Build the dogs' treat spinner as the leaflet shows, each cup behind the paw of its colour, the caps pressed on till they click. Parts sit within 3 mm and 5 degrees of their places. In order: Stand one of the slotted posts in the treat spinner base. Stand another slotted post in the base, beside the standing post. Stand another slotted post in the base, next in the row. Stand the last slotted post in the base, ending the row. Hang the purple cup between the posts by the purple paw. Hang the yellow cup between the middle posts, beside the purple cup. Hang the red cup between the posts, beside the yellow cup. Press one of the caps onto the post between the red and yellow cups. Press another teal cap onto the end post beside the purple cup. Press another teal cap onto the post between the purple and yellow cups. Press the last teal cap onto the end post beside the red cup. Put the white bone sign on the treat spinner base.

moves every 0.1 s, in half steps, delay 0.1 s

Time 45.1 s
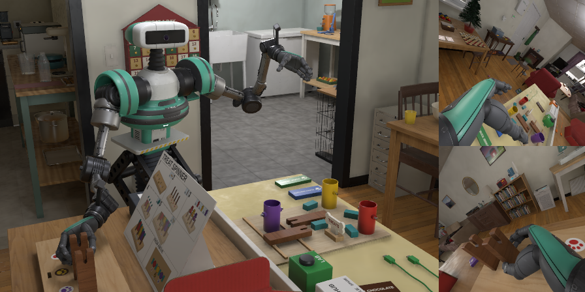C519 R407676542535537414407501463039t515519624i524573626m506573625r490543556l478542551e391668669 L572590728485537408401487511096t515512623i521394624m504394625r487393622l472396602e541642817

R502504499t500499500i500502500m500501500
R496494511t500499500i500502500m500502500
R489478528501498502500t500498500i500503500m500502500e443512538
R486456539504494507500t500492500i500508500m500508500r500498503l501498502e428506542
R493436541507490515500t501488500i500512500m500513500r500497504l500499503e421496534
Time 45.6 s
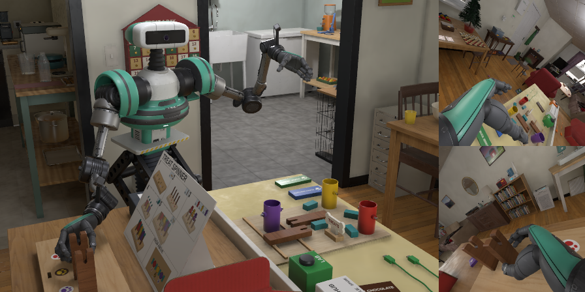C519 R406674545535537414407501463044t514517624i524576626m506576626r490543556l478542551e388669671 L572590728485537408401487511096t515512623i521394624m504394625r487393622l472396602e541642817

R512420532510484523500t501488500i500512500m500512500r500498506l501498506e427482516
R531412524511480528500l500500504e434468497
R548408516513476531500l500500502e446458481
R561410513513476531500t500499500r500500502l500500502e460454469
R572412509513476531500r500500502e475450458
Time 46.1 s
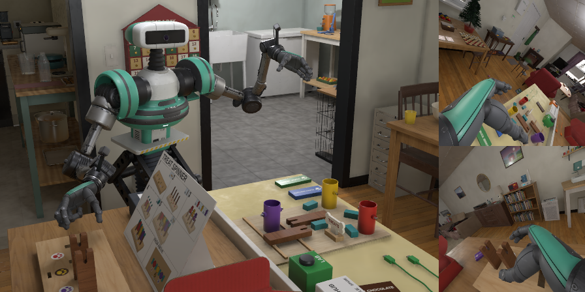C519 R409654554538551423414487450071t515504624i524590626m506590626r490540562l478540556e375663669 L572590728485537408401487511096t515512623i521394624m504394625r487393622l472396602e541642817

R577414507513478531500r500500502e485446452
R583416505513478531500r500500502l501500501
R586420505513476531500r500500502
R589426505515476529500l501500501
R589432505514478528500l500499501
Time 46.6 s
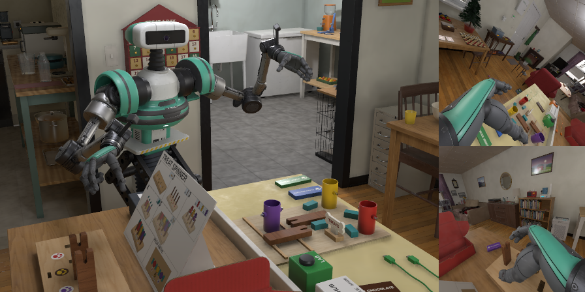C519 R429632557535570437432472432072t515503624i524590626m506590626r490540565l479540558e378648654 L572590728485537408401487510096t515512623i521394624m504394625r487393622l472396602e541642817

R583442505512480526500
R578452504511480525500
R568466505510482523500
R554476504509486519500
R533488501506492510500
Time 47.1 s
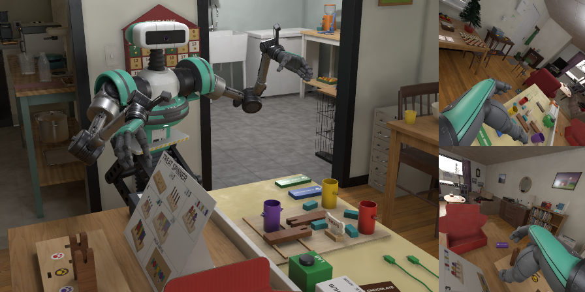C519 R448617561526583451454466418072t515503624i524590626m506590626r490540566l478539560e394637643 L572590728485537408401487510096t515512623i521394624m504394625r487393622l472396602e541642817

R513496497
hold
R500502494499500498500
R502502493
hold
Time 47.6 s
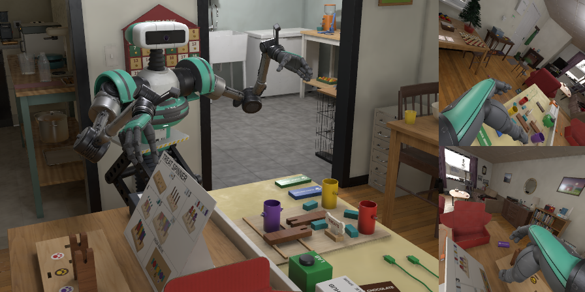C519 R452615562524585454459466416072t515503624i524590626m506590626r490540566l478539560e397635642 L572590728485537408401487511096t515512623i521394624m504394625r487393622l472396602e541642817

hold
B501501500
B504508502
B509520505
B515533509
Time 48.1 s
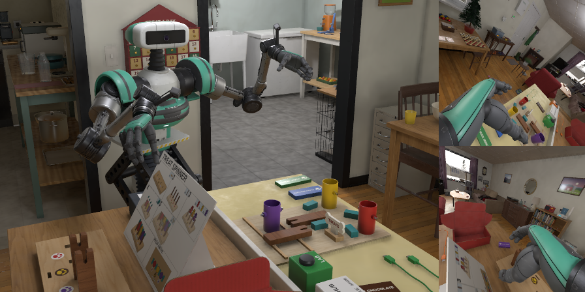C519 R454616562525585453459466416072t515503624i524590626m506590626r490540566l478539560e399635642 L572590728486538408401488510096t515512623i521394624m504394625r487393622l472396602e542642817

B521544512
B525553515
B528558516
B529560516
B528558516
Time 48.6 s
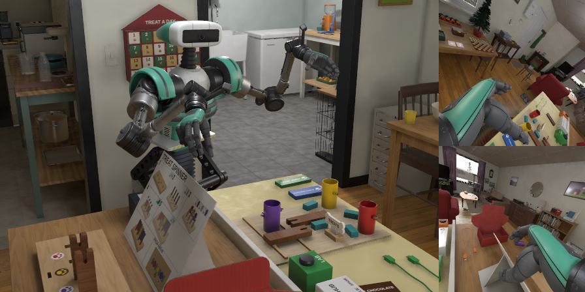C519 R495615575525585454463464414071t515503624i524590626m506590626r490540566l478539560e425635650 L606593748490537408401485505096t515512623i521394624m504394625r487393622l472396602e563641831

R467506483 B525553515
B522546513
R506504498 B518538511
B513528508
L497496487 B507515504
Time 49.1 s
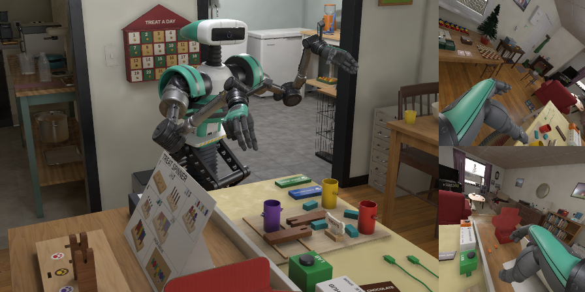C519 R525615586528585456467465412072t515503624i524590626m506590626r490540566l478539560e456635660 L628591764494537407401487501096t515512623i521394624m504394625r487393622l472396602e586639848

hold
hold
hold
hold
hold
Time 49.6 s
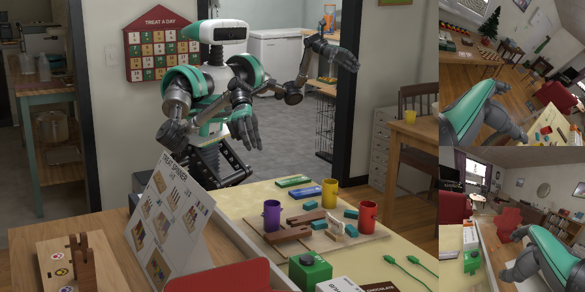C519 R526616586529585456467466412071t515503624i524590626m506590626r490540566l478539560e460635661 L628590764495537407401487500096t515512623i521394624m504394625r487393622l472396602e590639850

hold
hold
hold
hold
hold
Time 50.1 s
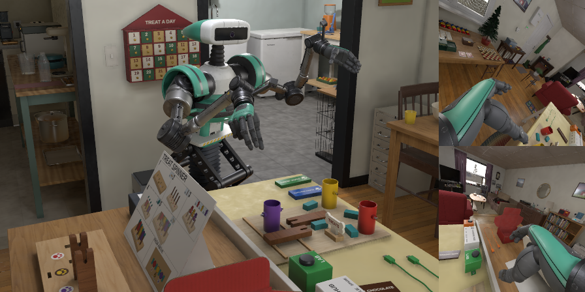C519 R527615587529585456467466412072t515503624i524590626m506590626r490540566l478539560e460635661 L629590765495537407401487500096t515512623i521394624m504394625r487393622l472396602e590639850

R509510498502494509500 L502500493
R517520501504488517500 L502500493
R532534507507484523500
R546548510508480528500
R556560513509478529500
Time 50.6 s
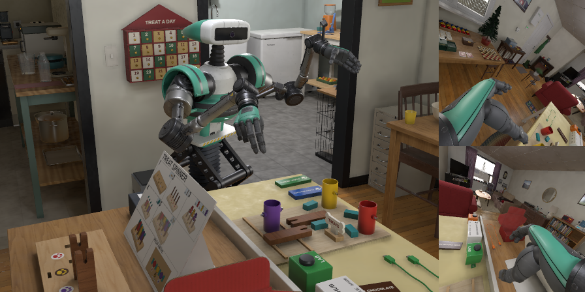C519 R531620589522589461479465409072t515503624i524590626m506590626r490540566l478539560e462635661 L629590765495537407401487500096t515512623i521394624m504394625r487393622l472396602e590639850

R560570514511478531500
R560578514511480531500
R557582514508480530500
R554588514508480530500
R553594512509480529500
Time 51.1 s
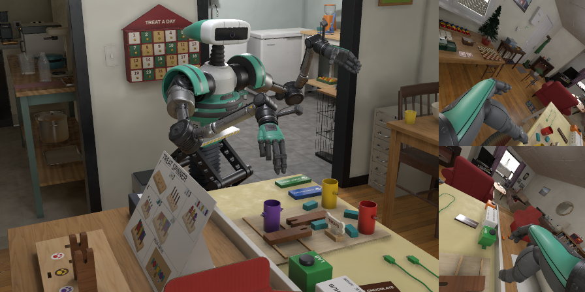C519 R544638594503595470505470405072t515503624i524590626m506590626r490540566l478539560e470637662 L629590765495537407401487500096t515512623i521394624m504394625r487393622l472396602e590639850

R549598511509478529500
R545602509509478529500e528510511
R536602505508480528500
R528598502508482528500
R521590500507484523500
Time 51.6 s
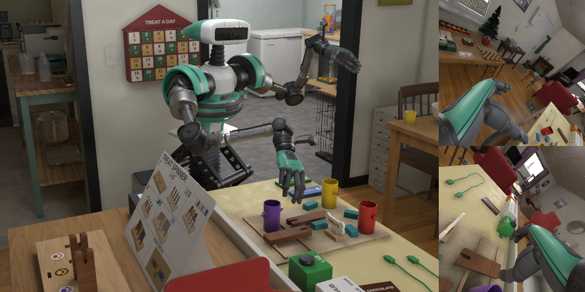C519 R554662598483596477529482406071t515503624i524590626m506590626r490540566l478539560e479639665 L629590765495537407401487500096t515512623i521394624m504394625r487393622l472396602e590639850

R514580498507486520500
R509568495506488516500
R505554493505490512500
R505534493502494506500
R503516495
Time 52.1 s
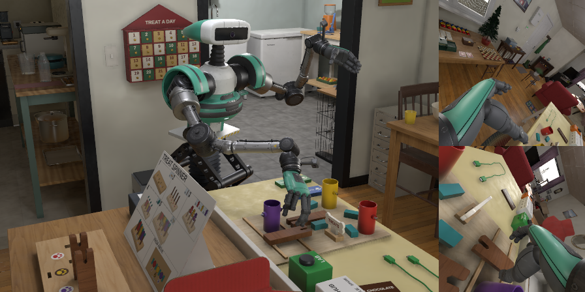C519 R556679598470593479541492409071t515503624i524590626m506590626r490540566l478539560e484642668 L629590765495537407401487500096t515512623i521394624m504394625r487393622l472396602e590639850

hold
hold
hold
R501518492498500501500t500502500i500499500m500497500
R500532487498502501500t500505500i500497500m500495500
R500542487
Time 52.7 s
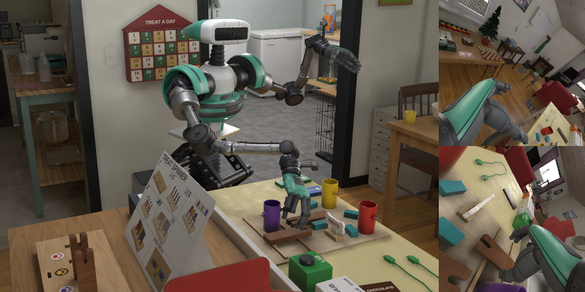C519 R555681598470593478541492409070t515504624i524590626m506588626r490540566l478539560e484642668 L629590765495537407401487500096t515512623i521394624m504394625r487393622l472396602e590639850

R501538489500502500500t500504500i500497500m500495500
R499536490t500504500i500497500m500495500
R499532490t500504500i500497500m500495500
R501528492t500504500i500497500m500494500
R501524492t500504500i500497500m500494500
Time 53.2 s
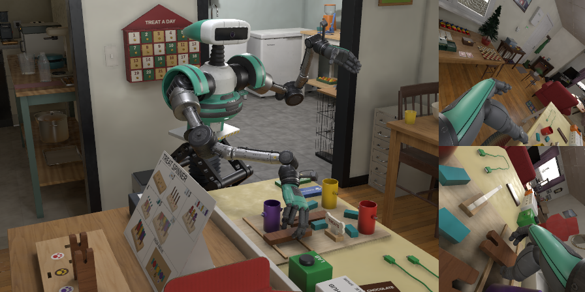C519 R554689596469593478540492409057t515511624i524585626m506581626r490540566l478539560e485644670 L629590765495537407401487500096t515512623i521394624m504394625r487393622l472396602e590639850

R501518492t500504500i500496500m500494500
R502514493t500504500i500496500m500494500
R503510492t500504500i500496500m500494500
Rt500504500i500495500m500494500
Rt500499500i500495500m500499500
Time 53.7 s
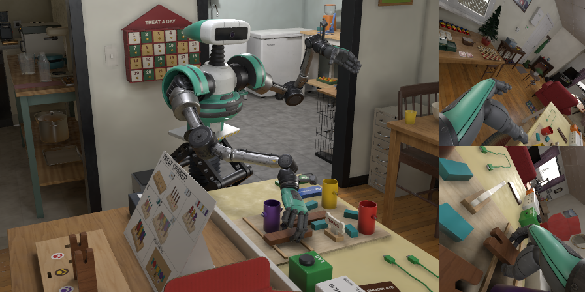C519 R554692596470593478540492409046t515515625i524579626m506572626r490540566l478539560e486645670 L629590765495537407401487500096t515512623i521394624m504394625r487393622l472396602e590639850

Ri500494500m500500499
Ri500494500
Ri500493500
R503504495i500493500
R503502495t500502500i500498500
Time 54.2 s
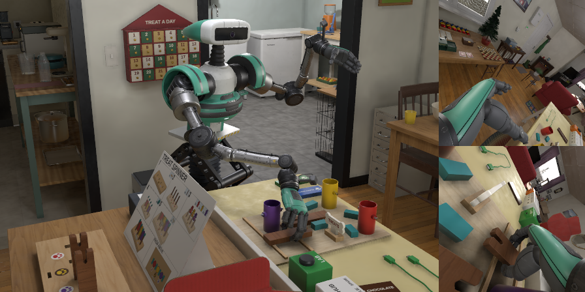C519 R554692596470593478540492409043t515514625i524571626m506572625r490540566l478539560e486645670 L629590765495537407401487500096t515512623i521394624m504394625r487393622l472396602e590639850

R503496495t501511499i499496499m500496499r500500499l501500499
R505490493t501521497i499492498m500492498r500500497l501500497
R505478493t502526495i499488497m500489497
R503468495t501524495i499487496r500500497
R503460495t502525494i498485496m499488496r500500497l501501497
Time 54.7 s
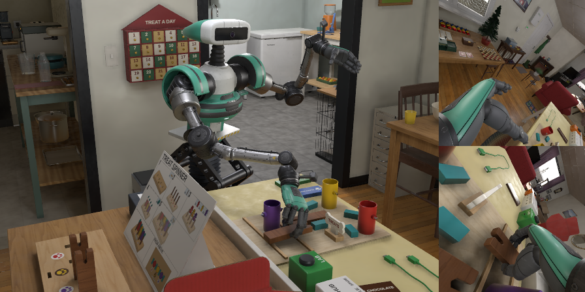C519 R554688596470593478540492409039t515516624i524570626m507571625r490540563l479539557e485644670 L629590765495537407401487500096t515512623i521394624m504394625r487393622l472396602e590639850

R503460495m499488496e487488488
R503474495r500500497
Rr500500497l500500498
hold
Rr500501497l500500498
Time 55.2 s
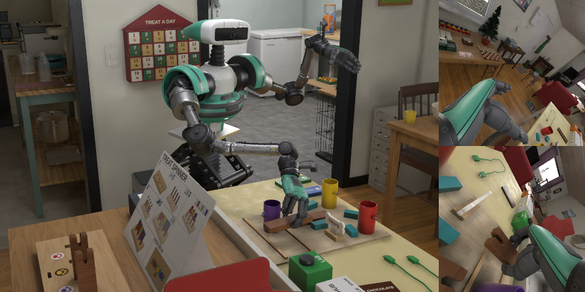C519 R554680596470593478540492409038t515516624i524569626m506570625r490540559l479540553e484642668 L629590765495537407401487500096t515512623i521394624m504394625r487393622l472396602e590639850

R502498493500502500500
R491468492496508493500
R477432488495514485500r500501499l500501499
R464408486493518480500
R459400486493520477500
R454398487495520476500r499501499l500501499
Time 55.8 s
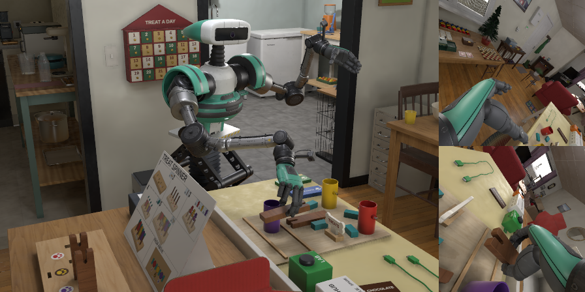C519 R550668595476594477531485406038t515516624i524569626m506570625r490541557l479541551e478641665 L629590765495537407401487500096t515512623i521394624m504394625r487393622l472396602e590639850

R450398485495522476500e454478484
R446400483493522474500e456476485
R442402482492522475500e457476487
R436408481492522475500
R433410481493524474500
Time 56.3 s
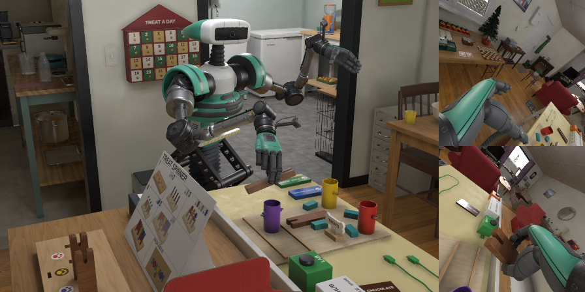C519 R537641592493596474508474404038t515516624i524569626m506570625r490542556l478542551e467636662 L629590765495537407401487501096t515512623i521394624m504394625r487393622l472396602e590639850

R428414481493524474500
R424416479492524472500
R418422478492524472500
R414428477492524472500
R408434476492524472500
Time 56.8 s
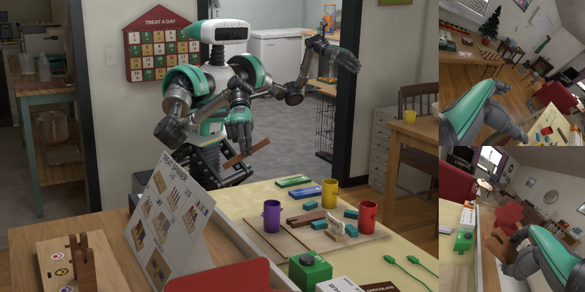C519 R518619588510594466481469407038t515516624i524569626m506570625r490542556l478542551e456632660 L629590765495537407401487501096t515512623i521394624m504394625r487393622l472396602e590639850

R404440475491524471500e444480503
R400448473491526471500
R397456473491526471500
R394466472491524471500
R391476472491524471500
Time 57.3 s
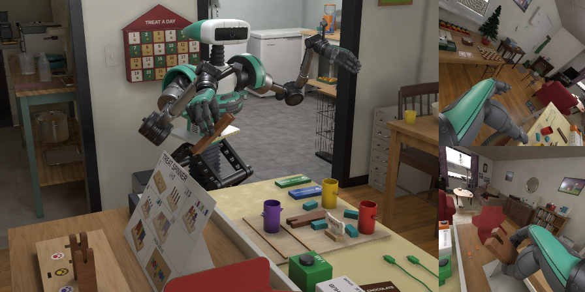C519 R493603583525586455453470417038t515516624i524569626m506570625r490542556l478542551e443629662 L629590765495537407401487501096t515512623i521394624m504394625r487393622l472396602e590639850

R391486472491526471500
R393496471492526470500
R393508471492526470500
R392518469491526471500
R392530469491528471500
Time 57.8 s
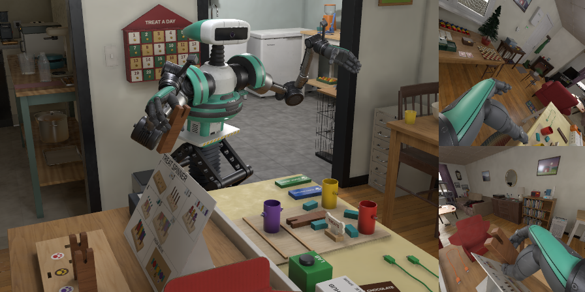C519 R466599576536573442430480432038t515516624i524569626m506570625r490542556l478542551e437635666 L629590765495537407401487501096t515512623i521394624m504394625r487393622l472396602e590639850

R393540471491528471500
R396550471492526470500
R401558472492526470500
R406568470492526470500e509546526
R410576472492526472500
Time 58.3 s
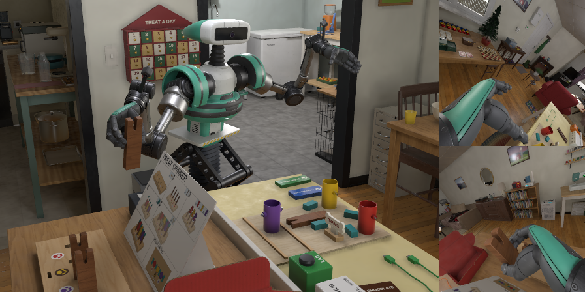C519 R438608570538558428413497451038t515516624i524569626m506570625r490542556l478542551e439646671 L629590765495537407401487501096t515512623i521394624m504394625r487393622l472396602e590639850

R414584474492524475500
R421588476494520478500
R428594475495512485500
R431596475498506494500
R437600476e492530531
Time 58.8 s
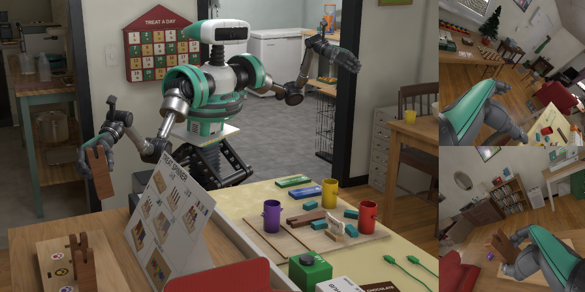C519 R416627565535545418407513467038t515516624i524569626m506570625r490542556l478542551e442654676 L629590765495537407401487500096t515512623i521394624m504394625r487393622l472396602e590639850

R441602477e489528530
R446604478500500500500e491526529
R455602478e493524525
R463590479
R472580482
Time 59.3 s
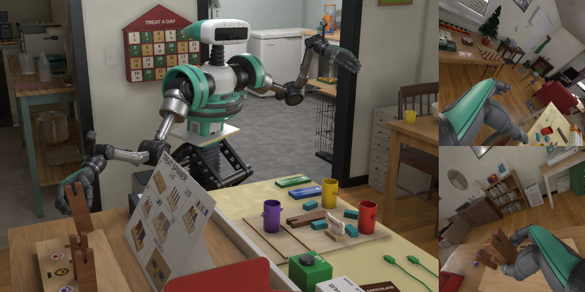C519 R401652562535544417406514468038t515516624i524569626m506570625r490542556l478542551e439657680 L629590765495537407401487501096t515512623i521394624m504394625r487393622l472396602e590639850

R476568484
R483560486
R490538488
hold
R499506490
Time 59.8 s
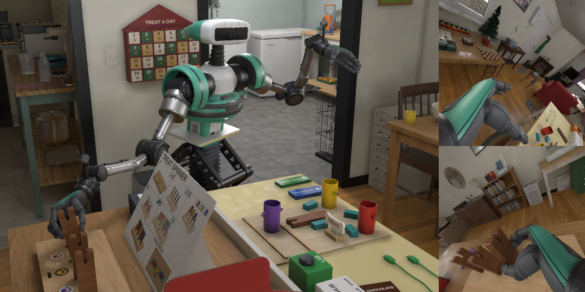C519 R396667560535544417406513468038t515516624i524569626m506570625r490542556l478542551e437657680 L629590765495537407401487500096t515512623i521394624m504394625r487393622l472396602e590639850

hold
R499506490
R499512490502504499500
R502520490502506499500
R502522490502506499500
R499518490
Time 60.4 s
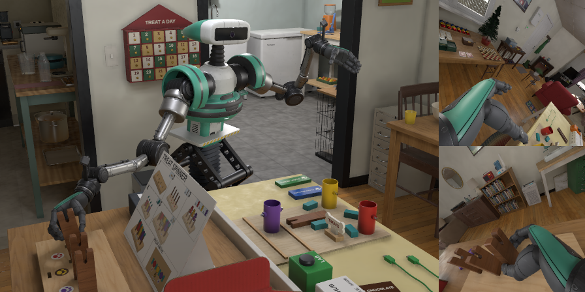C519 R396669560533545417406514470038t515516624i524569626m506570625r490542556l478542551e438657680 L629590765495537407401487500096t515512623i521394624m504394625r487393622l472396602e590639850

R494512490
R491510487500500503500
R491508487498500504500
R495510488497500505500
R503512492497500508500
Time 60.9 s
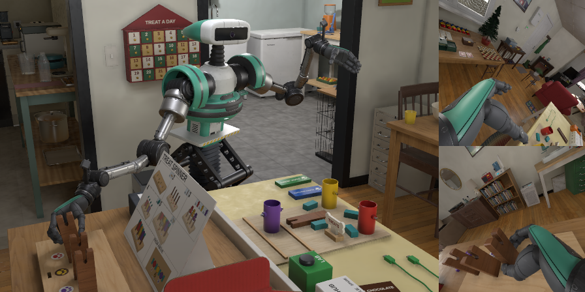C519 R395671560531545416405513471038t515516624i524569626m506570625r490542556l478542551e438657679 L629590765495537407401487500096t515512623i521394624m504394625r487393622l472396602e590639850

R508516493495500512500
R510522496495500512500
R510528496496500511500
R509528495497500508500
R506526492
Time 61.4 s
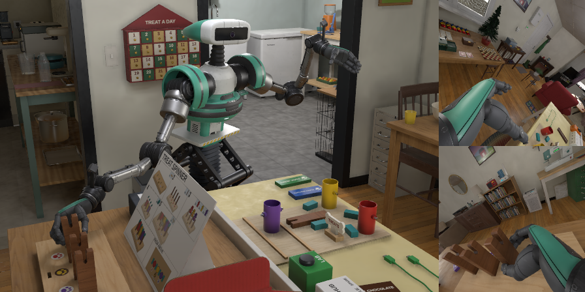C519 R397673561528544415404503471038t515516624i524569626m506570625r490542556l478542551e440660682 L629590765495537407401487500096t515512623i521394624m504394625r487393622l472396602e590639850

R502520490500500503500
R501516492
R499512490
hold
hold
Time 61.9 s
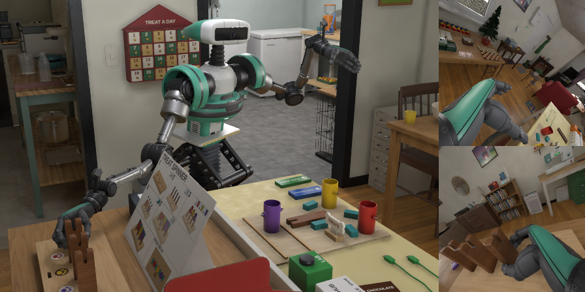C519 R397676561527544414404500470038t515516624i524569626m506570625r490542556l478542551e441662683 L629590765495537407401487500096t515512623i521394624m504394625r487393622l472396602e590639850

hold
R499510490t501513498i499493498m500494498
R499508493t500501500i500499500m500499500
Rt500499500i500501500m500501500
R498506494t500499500i500502500m500501500
R494494508t500498500i500502500m500502500
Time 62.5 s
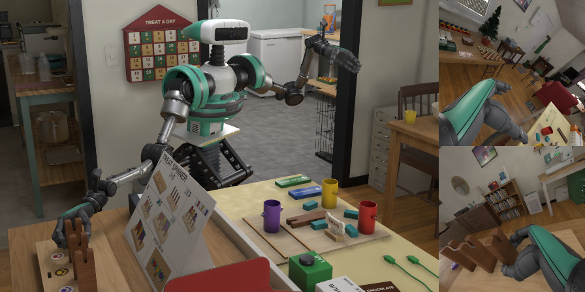C519 R397676561527544414404500470042t515514624i524571626m507572625r490542556l478542551e441662683 L629590765495537407401487500096t515512623i521394624m504394625r487393622l472396602e590639850

R493478525t500497500i500502500m500502500
R499452535t500493500i500511500m500510500r500500503l500499503
R511432538t500489500i500516500m500515500r500499504e508540552
R527416532t500490500i500516500m500515500r500498508l501498506e511532541
R545410525t500495500i500509499l501499503e516524528
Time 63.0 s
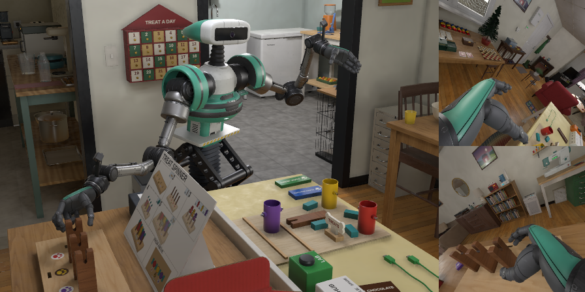C519 R398664570526544414404500471064t515505624i524584626m507584626r490541559l478541553e442667689 L629590765495537407401487500096t515512623i521394624m504394625r487393622l472396602e590639850

R557408523501498502500t500499500l500500502
R562410523501494504500t500501500r500500502l500500502
R566412522504486510500r500500502
R571414521507478515500
R576420521509472519500l500500502e471492504
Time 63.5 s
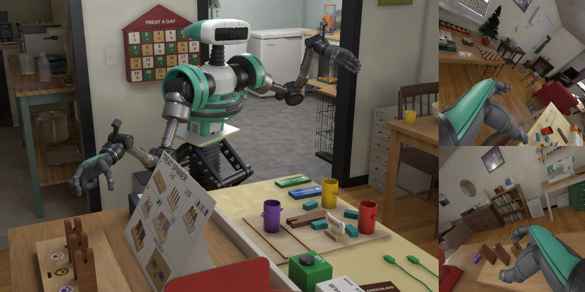C519 R413641578529547417406496465072t515503624i524590625m507590625r490540565l478540558e445669690 L629590765495537407401487500096t515512623i521394624m504394625r487393622l472396602e590639850

R581426523510470521500
R586432523511468522500l501500501
R592436524511468522500
R598444524511468522500
R599450526511470522500
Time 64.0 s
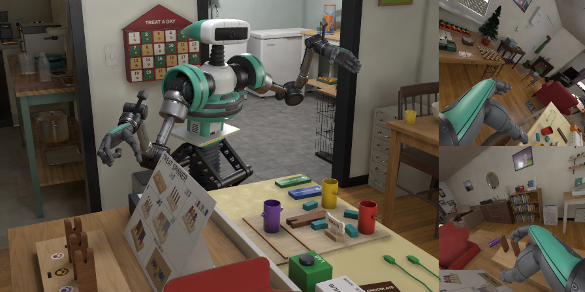C519 R435623586539560430420484442072t515503624i524590625m507590625r490540566l479540559e438664688 L629590765495537407401487500096t515512623i521394624m504394625r487393622l472396602e590639850

R600456524510470521500e479468476
R603462524510468521500e479464473
R607472523511468522500
R610478524511468522500
R610486524510470521500
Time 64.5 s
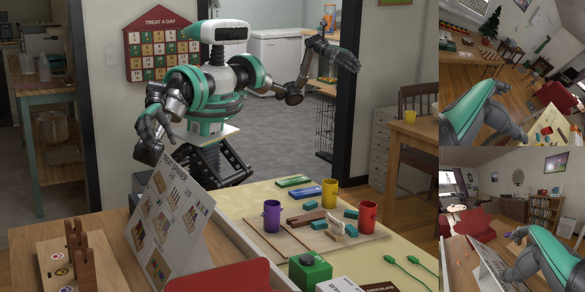C519 R462613594542574447442477422072t515503624i524590625m507590625r490540566l479540559e434656681 L629590765495537407401487500096t515512623i521394624m504394625r487393622l472396602e590639850

R610494524510470521500
R610502524510470521500
R612510522511470522500e495448467
R612518522510470521500e498444467
R611526521511468519500
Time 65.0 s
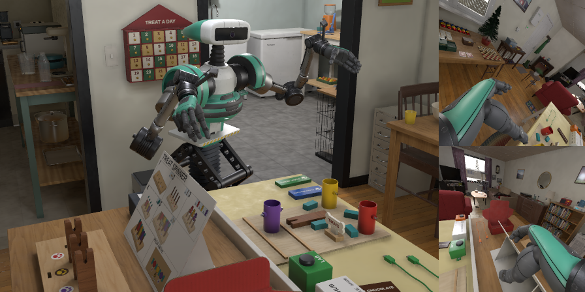C519 R490613602538586465469476408072t515503624i524590625m507590625r490540566l479540559e434646673 L629590765495537407401487500096t515512623i521394624m504394625r487393622l472396602e590639850

R608534521511468519500
R606542519511470519500
R604550519510472521500
R601556519510470521500
R598562516510470518500
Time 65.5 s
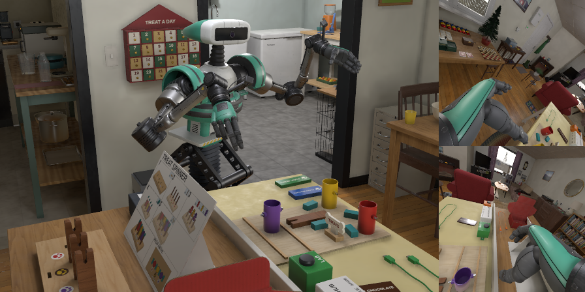C519 R516623609527594482498482402072t515503624i524590625m507590625r490540566l479540559e438635666 L629590765495537407401487500096t515512623i521394624m504394625r487393622l472396602e590639850

R595568515510470518500
R592574515510472518500
R588580516509472519500
R584584515509472519500
R578588514510472518500
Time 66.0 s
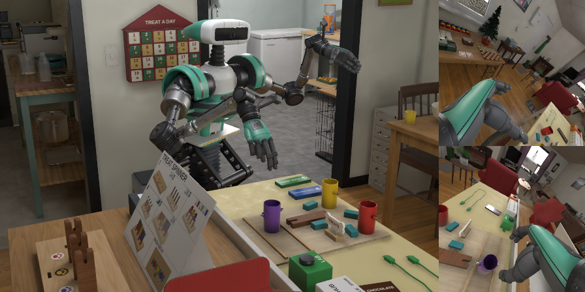C519 R539641615513599496525492404072t515503624i524590625m507590625r490540566l479540559e453638663 L629590765495537407401487500096t515512623i521394624m504394625r487393622l472396602e590639850

R573594514509476516500
R567598513506482513500
R560600511
R553596510
R545590509
